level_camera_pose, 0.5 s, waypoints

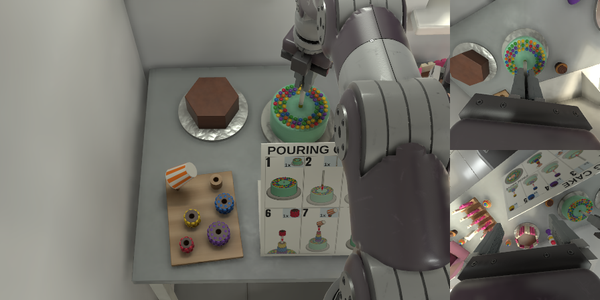R 342 697 444, 0 100 0, -95 0 32, 94. L 131 844 620, 0 100 0, 85 0 -53, 9. Base. Camera 1004, -3 87 48, 100 3 0
R586674361500600500405500532094 L533711405500600500585500447009 B500500500

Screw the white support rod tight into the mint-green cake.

L533712405500600500482500402008
